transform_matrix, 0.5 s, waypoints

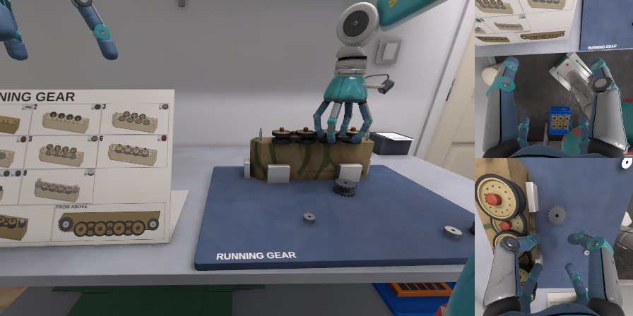R 312 -540 965, 0 1 -100, -6 100 1, 60, tips 0 -36 123, 37 0 123, 0 37 124, -36 0 123. L 415 -51 1113, 0 0 -100, 0 -100 0, 126, tips 0 73 123, 73 0 123, 0 -73 123, -73 0 123. Base. Head -43 21. Camera 144 -63 1078, 68 -64 -36, -68 -73 0
right matrix: -0.998 -0.063 -0.001 0.312 -0.063 0.998 0.005 -0.540 0.000 0.005 -1.000 0.965; gripper: 0.060; thumb: 0.000 -0.036 0.123; index: 0.037 0.000 0.123; middle: 0.000 0.037 0.124; ring: -0.036 0.000 0.123
left matrix: 1.000 0.000 -0.002 0.415 0.000 -1.000 0.000 -0.051 -0.002 0.000 -1.000 1.113; gripper: 0.126; thumb: 0.000 0.073 0.123; index: 0.073 0.000 0.123; middle: 0.000 -0.073 0.123; ring: -0.073 0.000 0.123
base: 0.000 0.000 0.000
head: -0.749 0.366

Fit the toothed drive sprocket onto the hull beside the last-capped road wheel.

right matrix: -0.998 -0.062 0.006 0.278 -0.062 0.998 0.000 -0.559 -0.006 0.000 -1.000 0.869; middle: 0.000 0.037 0.123; ring: -0.037 0.000 0.123
left matrix: 1.000 0.000 -0.001 0.415 0.000 -1.000 0.000 -0.052 -0.001 0.000 -1.000 1.112
